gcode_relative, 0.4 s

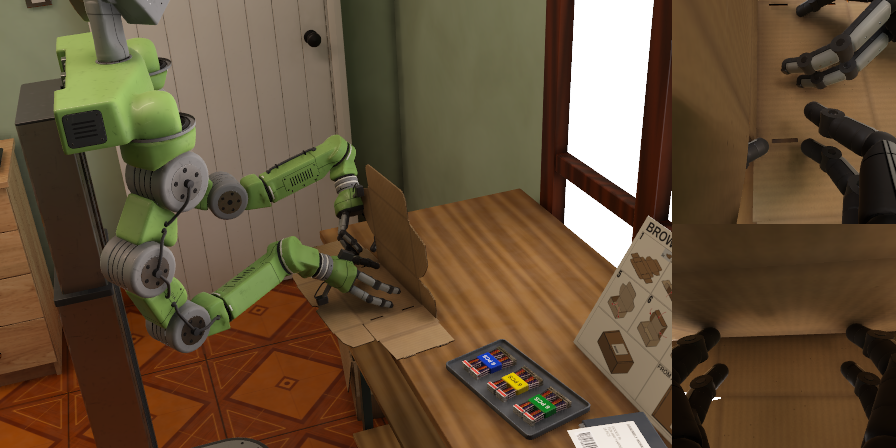R 518 -38 810, 85 5 -52, -6 100 0, 104, tips 18 -61 146, 18 60 146, -18 60 146, -18 -60 147. L 528 99 836, 4 -67 -74, -100 -6 0, 44, tips 18 24 146, 18 -36 148, -18 -21 146, -18 24 147. Base. Camera 39 -1624 1842, 21 86 -46, 96 -28 -8

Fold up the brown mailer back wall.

T1 G91 G1 X0.0 Y0.0 Z0.0 A0.0 B0.0 C0.0 S105.5
T1 M100 (index) 0.0 1.0 0.3
T2 G91 G1 X4.0 Y-23.2 Z-21.9 A0.2 B-0.1 C-0.1 S24.4
T2 M100 (index) 0.0 9.6 -2.3
T2 M100 (middle) 0.0 -1.3 0.5
